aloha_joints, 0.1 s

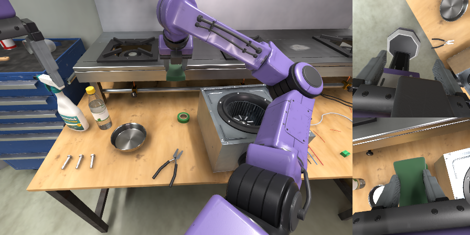R joints 153 76 58 109 -50 -131 -64, 469 -453 316, 36 -36 -86, -71 -71 0, 47. L joints 157 -11 48 50 40 -135 95, 421 -52 441, 0 0 -100, 0 -100 0, 94. Torso joints 624. Camera 106 -61 584, 49 -53 -69, -74 -68 0
[2.744, -0.200, 0.831, 0.874, 0.704, -2.349, 1.664, 1.00, 2.667, 1.332, 1.008, 1.905, -0.874, -2.293, -1.111, 0.50, 0.624]

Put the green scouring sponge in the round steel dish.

[2.743, -0.201, 0.831, 0.871, 0.705, -2.351, 1.665, 1.00, 2.682, 1.235, 0.984, 2.036, -0.774, -2.278, -0.901, 0.49, 0.623]
